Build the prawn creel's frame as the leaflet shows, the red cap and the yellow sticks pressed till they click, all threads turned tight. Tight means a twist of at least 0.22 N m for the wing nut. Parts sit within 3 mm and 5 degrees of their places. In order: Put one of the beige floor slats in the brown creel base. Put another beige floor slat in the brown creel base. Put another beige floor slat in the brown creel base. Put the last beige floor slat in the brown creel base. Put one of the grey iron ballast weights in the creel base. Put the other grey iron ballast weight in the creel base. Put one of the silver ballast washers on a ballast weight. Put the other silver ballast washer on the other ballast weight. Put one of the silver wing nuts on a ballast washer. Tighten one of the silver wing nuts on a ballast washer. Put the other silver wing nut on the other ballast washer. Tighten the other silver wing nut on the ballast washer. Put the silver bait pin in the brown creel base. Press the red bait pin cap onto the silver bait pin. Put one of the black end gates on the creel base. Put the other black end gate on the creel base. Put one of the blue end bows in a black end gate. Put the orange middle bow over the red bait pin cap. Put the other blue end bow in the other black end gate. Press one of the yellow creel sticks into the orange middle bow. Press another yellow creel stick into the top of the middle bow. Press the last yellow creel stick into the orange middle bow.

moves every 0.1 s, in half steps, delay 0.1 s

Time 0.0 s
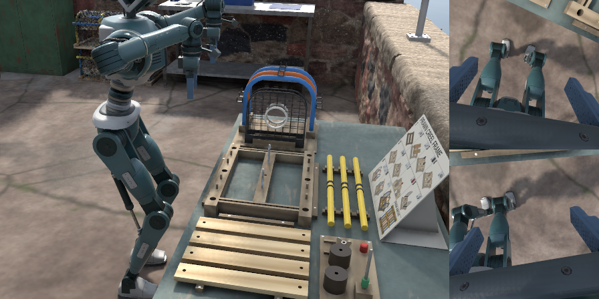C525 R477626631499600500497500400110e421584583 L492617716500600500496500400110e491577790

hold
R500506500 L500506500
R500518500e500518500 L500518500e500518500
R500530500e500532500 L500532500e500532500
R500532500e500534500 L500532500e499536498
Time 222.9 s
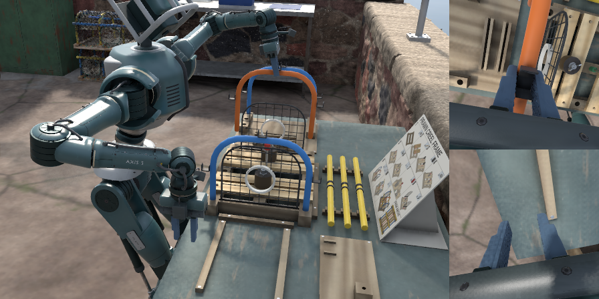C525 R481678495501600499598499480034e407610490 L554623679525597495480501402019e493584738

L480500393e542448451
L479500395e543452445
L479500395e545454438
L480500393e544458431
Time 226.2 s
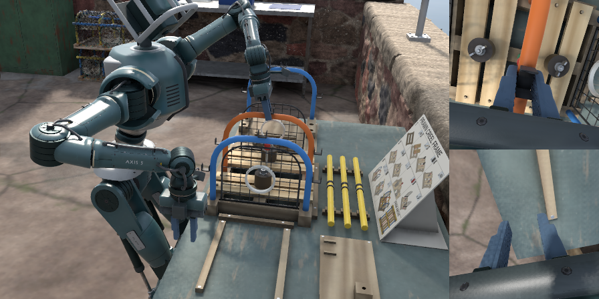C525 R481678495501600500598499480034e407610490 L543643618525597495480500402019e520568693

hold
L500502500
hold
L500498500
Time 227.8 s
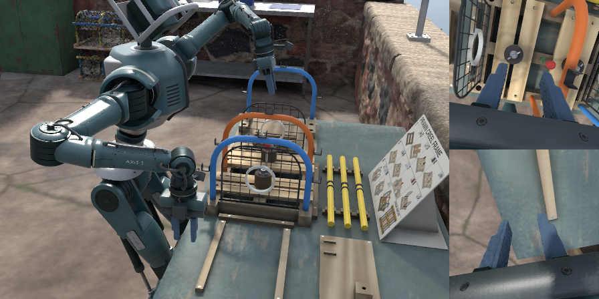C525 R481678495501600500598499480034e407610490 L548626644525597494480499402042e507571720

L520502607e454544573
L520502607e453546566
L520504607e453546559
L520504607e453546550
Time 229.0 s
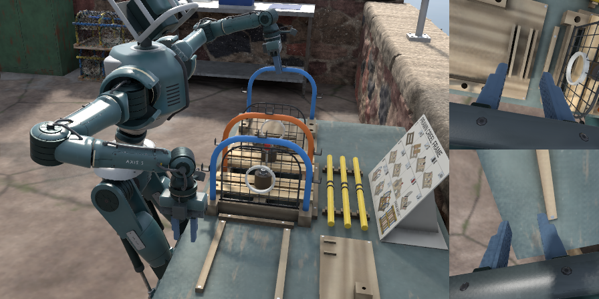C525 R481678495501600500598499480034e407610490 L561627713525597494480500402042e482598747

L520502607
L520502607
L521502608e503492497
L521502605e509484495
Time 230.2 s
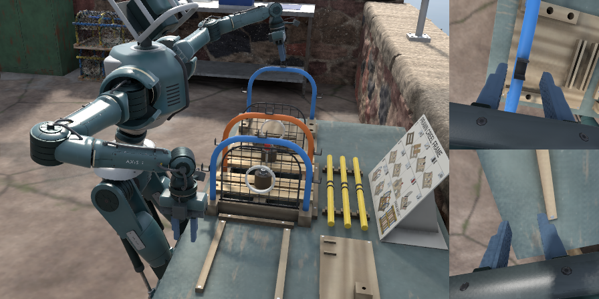C525 R481678495501600500598499480034e407610490 L571628765525597495481500402042e488594744

hold
L502512499
L503524500
L503536500
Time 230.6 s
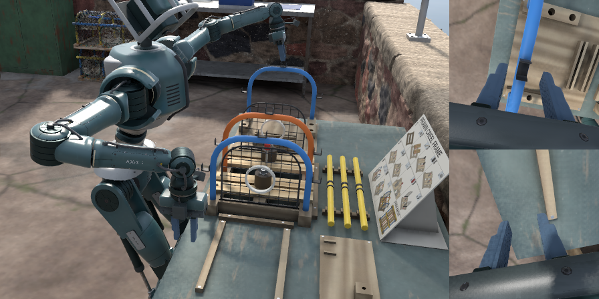C525 R481678495501600500598499480034e407610490 L572630765525597496481501402042e488595744

L500542500500502500500
L500542500
L500536500
L500528500
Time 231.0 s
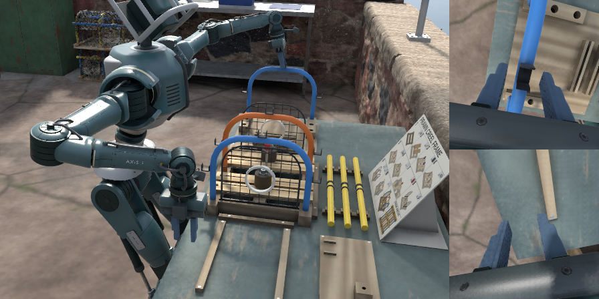C525 R481678495501600500598499480034e407610490 L572638765525597496480501402042e487598745

L500520500
hold
hold
L500500500500500500460
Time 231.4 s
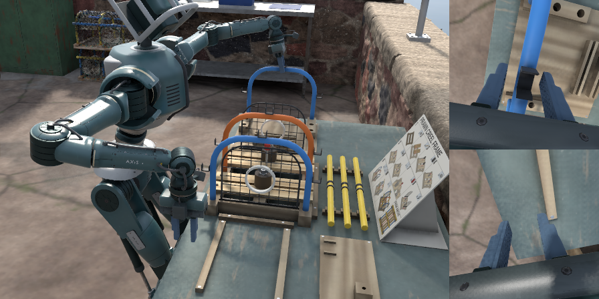C525 R481678495501600500598499480034e407610490 L572642765525597495480501402042e486599745

L500500500500500500460
L500500500500500500463
hold
hold
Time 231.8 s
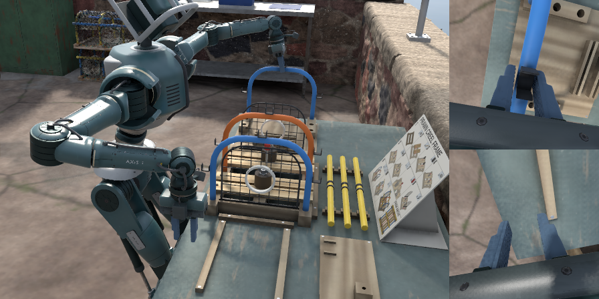C525 R481678495501600500598499480034e407610490 L572642765525597495480501402019e486599745

hold
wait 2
L500486500
L500472500
L502452499e508480494
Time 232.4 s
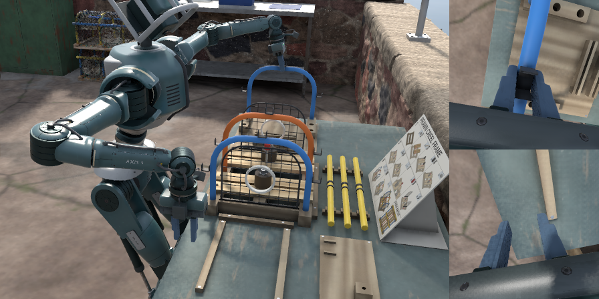C525 R481678495501600500598499480034e407610490 L572639765525597495480500402019e487598745

L500438497e508472491
L500430494
L497432487
L493454461
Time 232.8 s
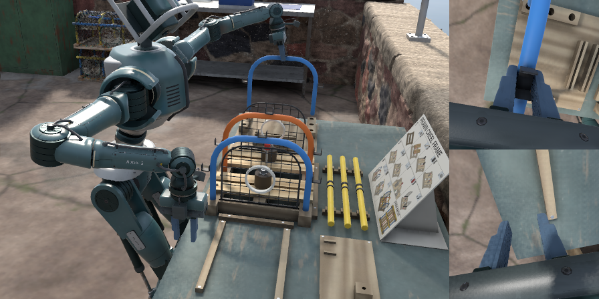C525 R481678495501600500598499480034e407610490 L572625764525597496480501402019e489592743

L488478434
L483494412
L481498398
L479500392
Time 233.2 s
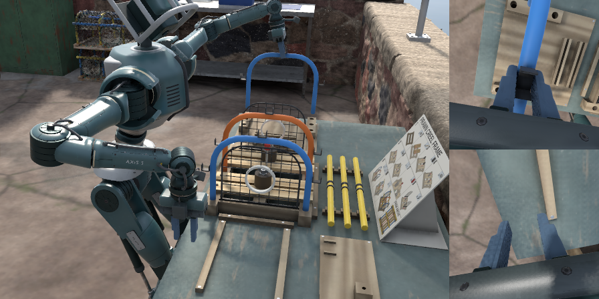C525 R481678495501600500598499480034e407610490 L568623746526597496481501402019e483596746

L479500392e487506506
L479502392e494498502
L479502392e502494499
L479502389e509490495
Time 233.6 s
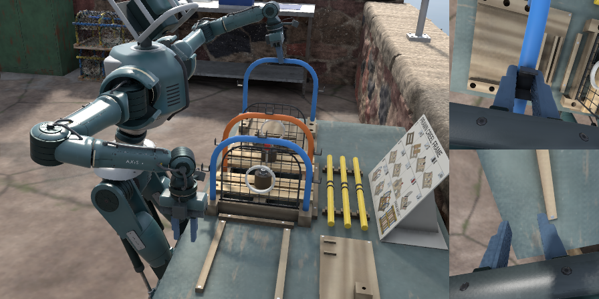C525 R481678495501600500598499480034e407610490 L564623723526597496481502402019e482596747

L481500391e513480491
L479500392
L479500392
L479500392498500501500
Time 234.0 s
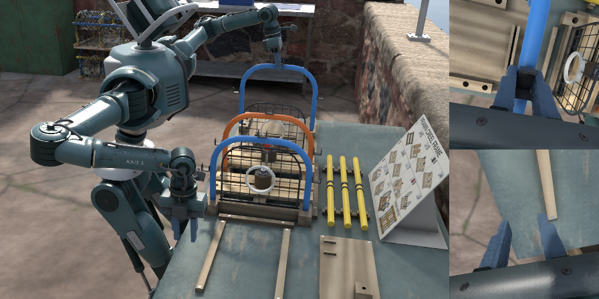C525 R481678495501600500598499480034e407610490 L559623700526597496481501402019e486591744

L479500392
L480500393e535458470
L481502398e536454465
L484502414e533464467
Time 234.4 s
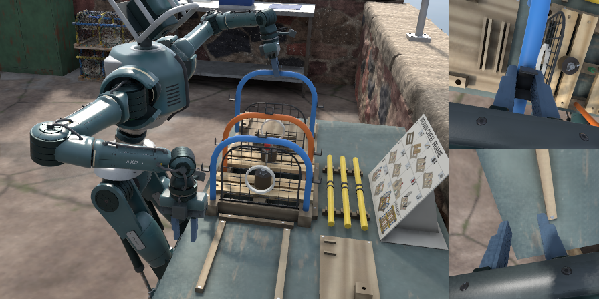C525 R481678495501600500598499480034e407610490 L554624677525597496481501402019e493583738

L487508432e528474471
L492524457e519486482
L496536480
L498534494
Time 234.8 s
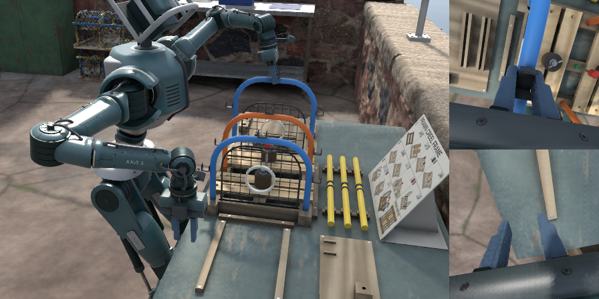C525 R481678495501600500598499480034e407610490 L552628667525597496480501402019e498580733

L500524500
L500510500
L500502500
hold
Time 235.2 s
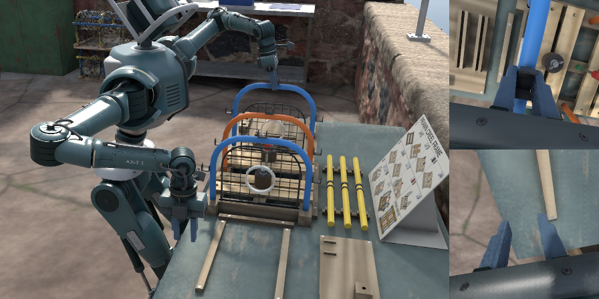C525 R481678495501600500598499480034e407610490 L552632667525597495480500402019e498581734

hold
L501506502
L503512503
L503514503
L501510502
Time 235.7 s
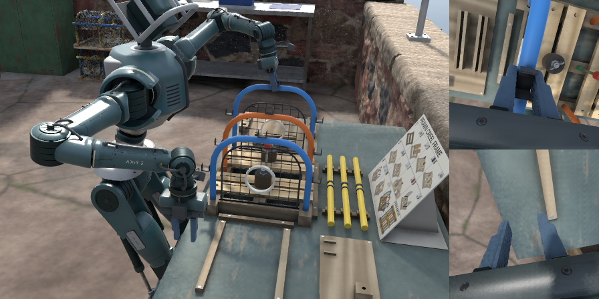C525 R481678495501600500598499480034e407610490 L553634667525597495480500402019e499582734

L500510500
L500510500
L500516500
L500524500
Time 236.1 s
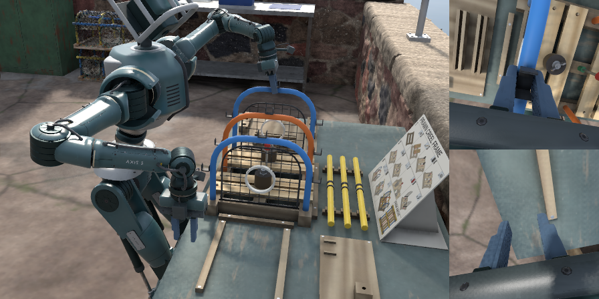C525 R481678495501600500598499480034e407610490 L553636667525597495480500402019e499583734

L500528500
L500526500
L500520500
L500514500
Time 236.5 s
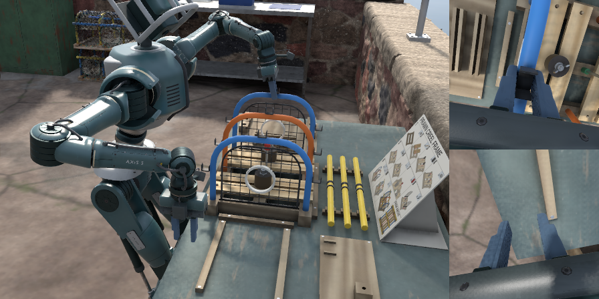C525 R481678495501600500598499480034e407610490 L553642667525597495480500402019e500585734

L498506501
hold
L500502500
hold
L500502500500500500523
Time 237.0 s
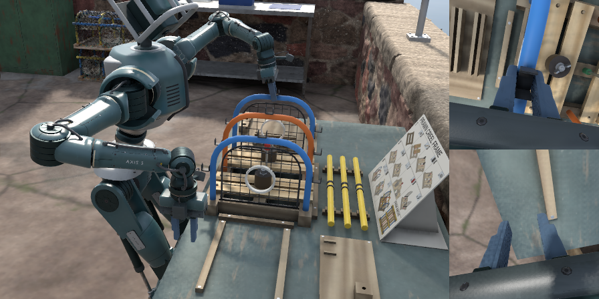C525 R481678495501600500598499480034e407610490 L552643667525597495480500402019e499585735

hold
hold
hold
hold
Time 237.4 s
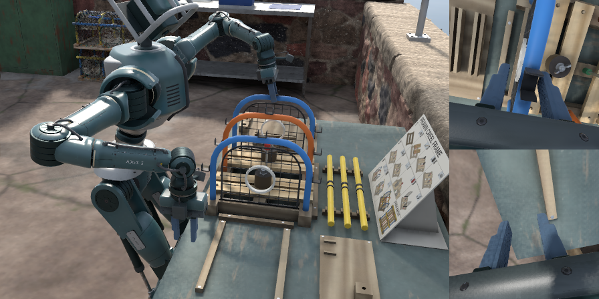C525 R481678495501600500598499480034e407610490 L552643667525597495480500402042e499585735

hold
L500498500
L500488500
L502472499
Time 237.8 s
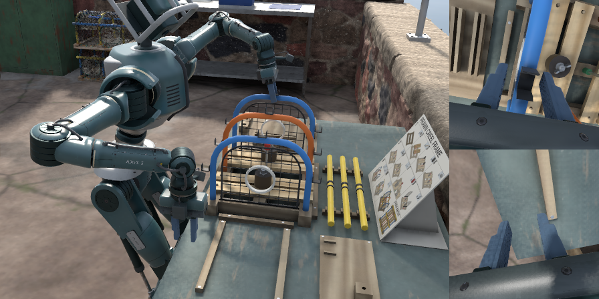C525 R481678495501600500598499480034e407610490 L552642667525597495480500402042e499585735

L502450499e493478495
L500434500e490472495
L498436501
L500446500
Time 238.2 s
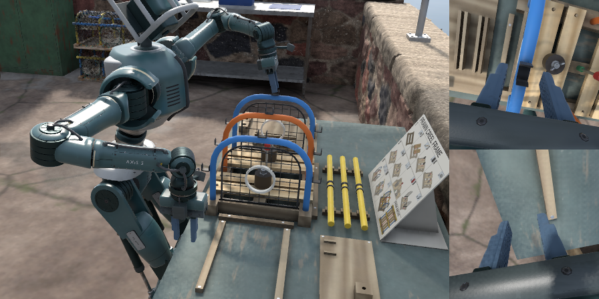C525 R481678495501600500598499480034e407610490 L552630667525597495480500402042e498580734

L502462499
L502476499
L500490500
hold
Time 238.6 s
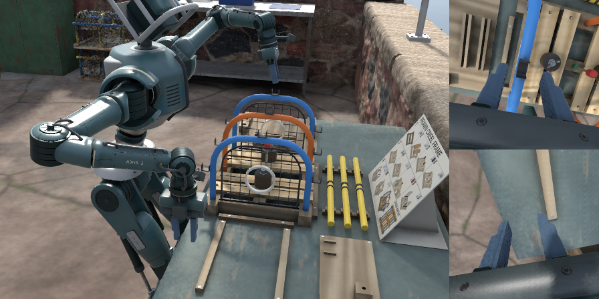C525 R481678495501600500598499480034e407610490 L553624667525597495480500402042e498579733

hold
hold
hold
hold
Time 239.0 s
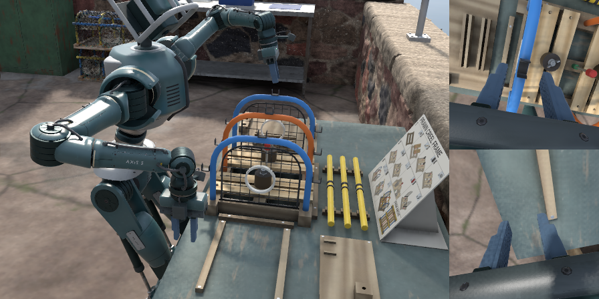C525 R481678495501600500598499480034e407610490 L553624667525597495480500402042e498579733

B499502497
B497505492
B494508485
B492512479
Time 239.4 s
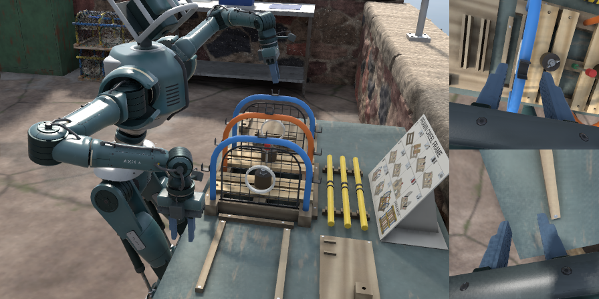C525 R477678496501600500598499478034e403610493 L553624667525597495478500402042e499579734

B490515473
B489519467
B487522461
B485525456
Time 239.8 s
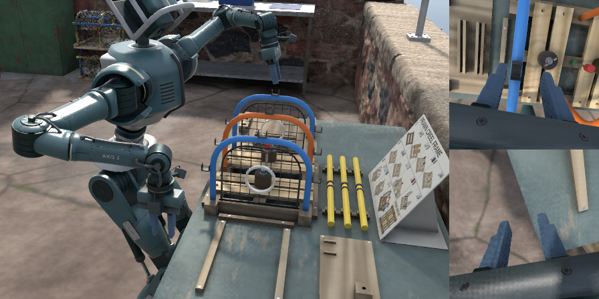C525 R462678501501600500595499469034e387610505 L553624663525597492469500405042e507579735

B483527452
B482530447
B481533443
B480535440
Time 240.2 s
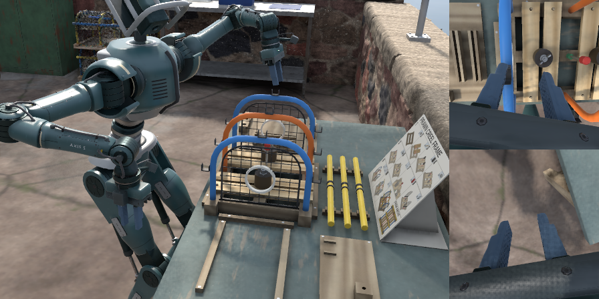C525 R438678512501600499589499454034e365610528 L554624658523597489454501411042e519579737

B478537437
B478538434
B477539431
B477540430
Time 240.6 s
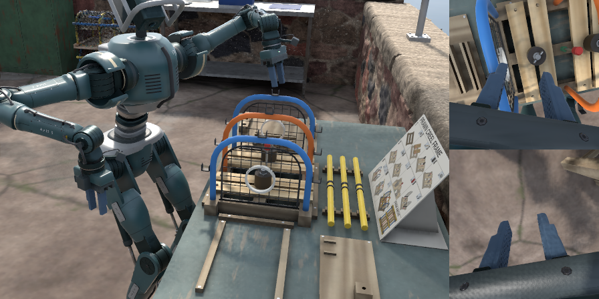C525 R411678532501600499578499438034e342610561 L553624652520597484438500422042e534579736

B477541430
B477541429
B477541429
B477541430
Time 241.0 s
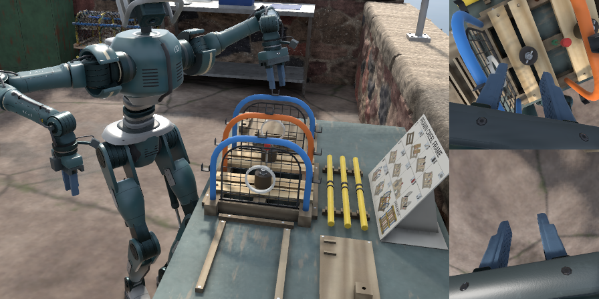C525 R386678558501600499563499423034e326610602 L551624646517597480423500437042e550579731

B477540432
B477539433
B478537435
B479535438
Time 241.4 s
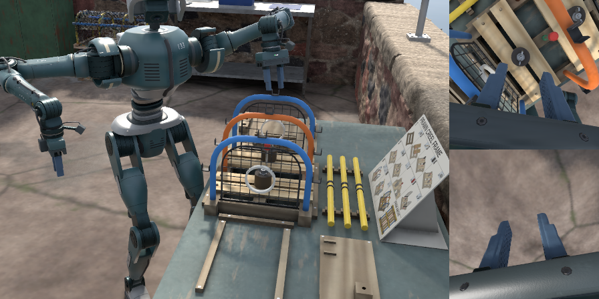C525 R369678588500600499546499411034e318610642 L548624641512597477411500453042e564579724

B480534441
B482532445
B483529449
B484526454
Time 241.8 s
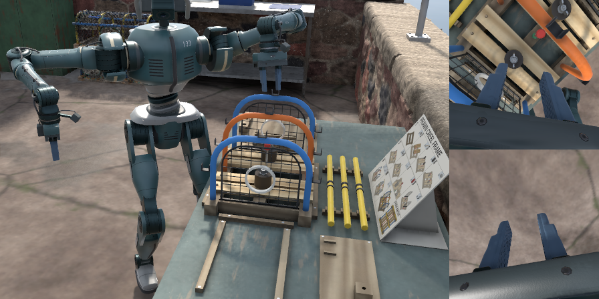C525 R359678614500600499531499405034e318610677 L544624636508597476405500469042e575579716

B486523459
B488520464
B489517470
B491514476
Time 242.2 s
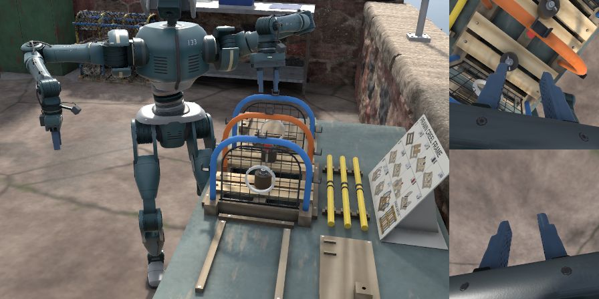C525 R355678632500600499520499402034e321610699 L542624634506597475402500480042e580579710

B493510482
B496506488
hold
hold
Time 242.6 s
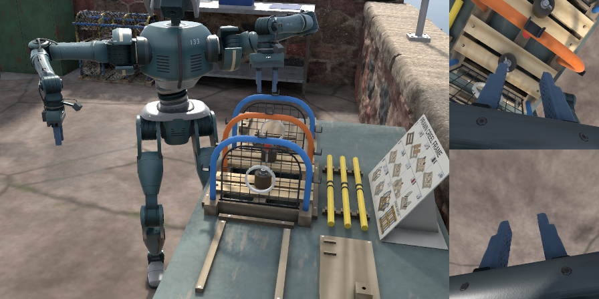C525 R354678639500600499516499401034e323610707 L540624633505597475401500484042e582579708

hold
hold
hold
L512502498501502502500
L526502496503504500500
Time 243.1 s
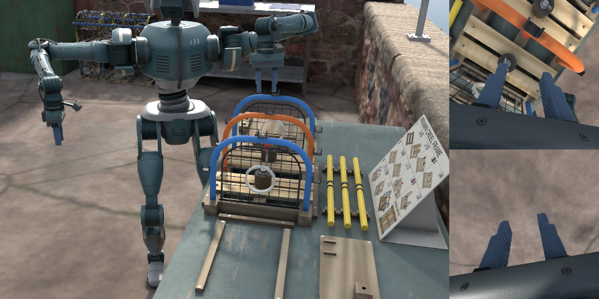C525 R354678639500600499517499401034e323610706 L541624633505597475401500484042e583579708

L553506494506508500500
L574508492508514501497
L590510489511516501500
L597508488513516500500e504510502
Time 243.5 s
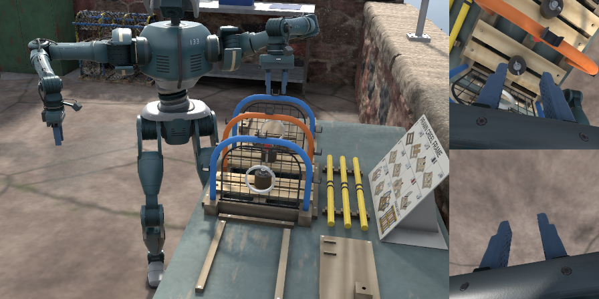C525 R354678639500600499517499401034e323610706 L553625632502598479400500491039e585584710

L600508488514518498500e500504494
L602508487512518498500e498502488
L602514487512518498500
L600518488513518497500
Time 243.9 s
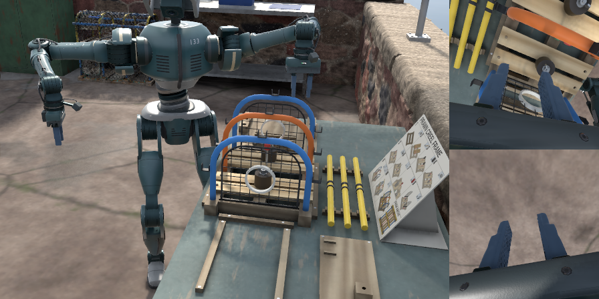C525 R354678639500600499517499401034e323610706 L575627629500599489400500504039e585585708

L596530487512516498500
L587548489510514497500
L573568490507512496500
L556584492506510498497
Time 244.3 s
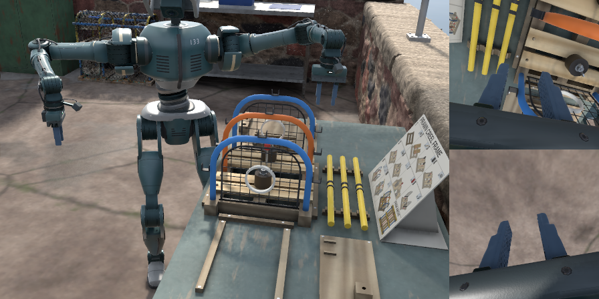C525 R354678639500600499517499401034e323610706 L595635626500600497401500516039e584588701

L535596494503506497497e501528483
L519600497e504526489
L510602499e504528489
L507602499500500500500
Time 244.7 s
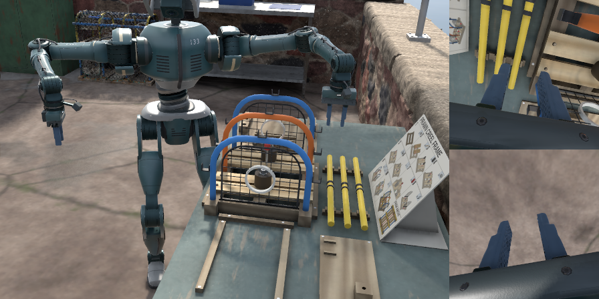C525 R354678639500600499517499401034e323610706 L601656625500600500402500519036e584594698

L506594498
L506586498
L504570499
L503554500
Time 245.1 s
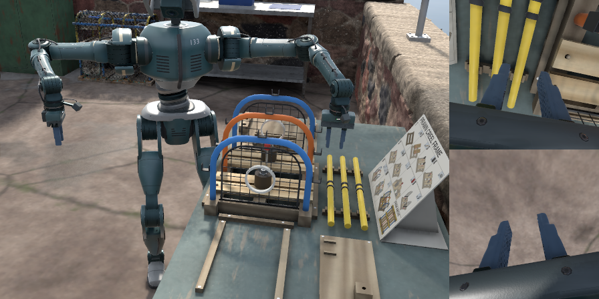C525 R354678639500600499517499401034e323610706 L603676625500600500402500520036e584602695

L502536499
L502522499
L501510502502500499500
hold
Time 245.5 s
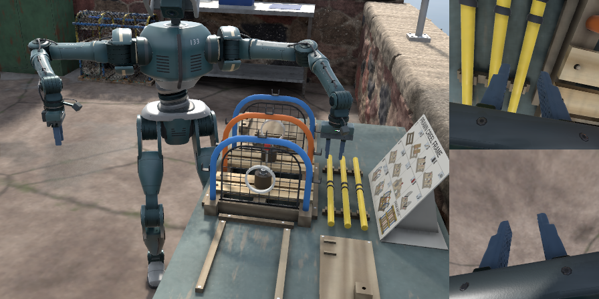C525 R354678639500600499517499401034e323610706 L603683625500600500402500520036e583604694

L500500500
hold
hold
L500510500
L498524501
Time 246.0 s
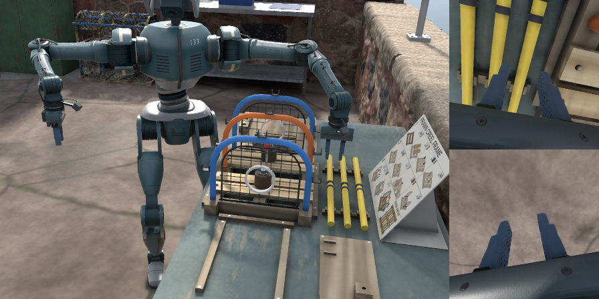C525 R354678639500600499517499401034e323610706 L603684625500600500402500520036e583605693

L497542500498500501500
L496554498e495520488
L496554498e491516484
L497546497
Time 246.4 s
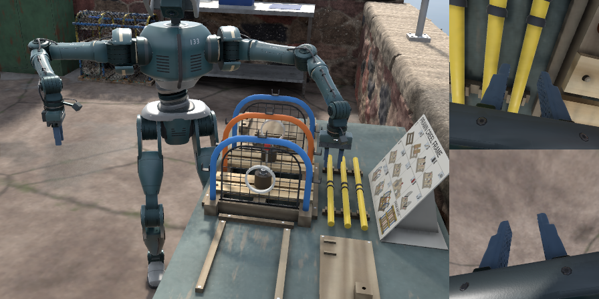C525 R354678639500600499517499401034e323609706 L602694625500600500402500520036e582609691

L500540500
L500538500
L502528499
L500518500
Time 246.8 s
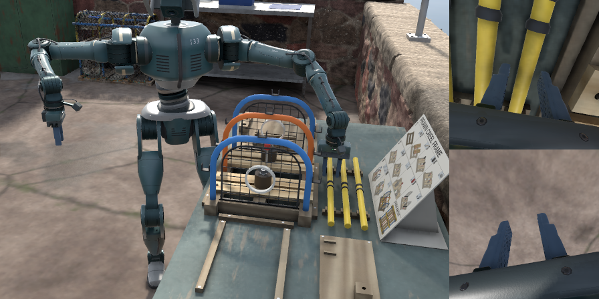C525 R354678639500600499517499401034e323609706 L602702625500600500402500519036e581613688

L500508500
hold
hold
L500500500500500500464
hold
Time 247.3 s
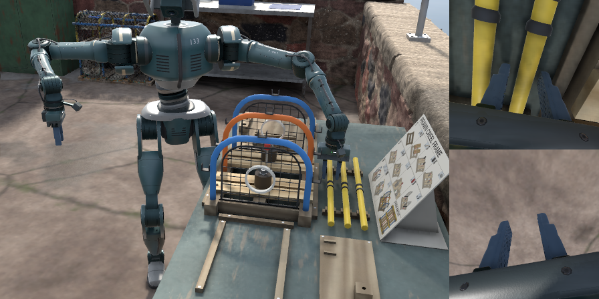C525 R354678639500600499517499401034e323609706 L602703625500600500402500519036e580614688

hold
hold
hold
hold
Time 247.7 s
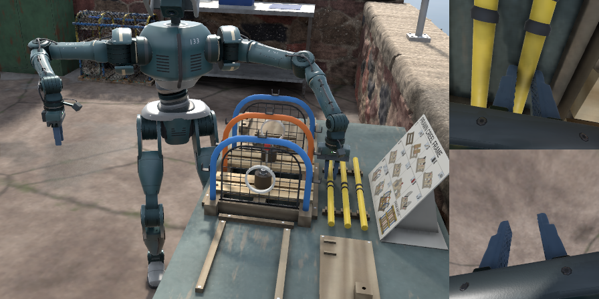C525 R354678639500600499517499401034e323609706 L602703625499600500402500519019e580614688

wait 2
L500488500
L500472500
L500450500
L500432500
